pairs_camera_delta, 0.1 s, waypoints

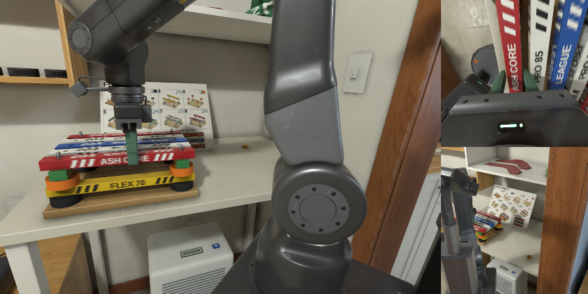R -198 20 482, -4 95 30, -34 -30 89, 37. Base. Camera 286, 4 -95 -30

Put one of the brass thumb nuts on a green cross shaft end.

position x=+0 y=-33 z=-8 rotation rx=+0.0 ry=+0.0 rz=+0.1 | base forward=+0 left=-1 turn_left=+0.0
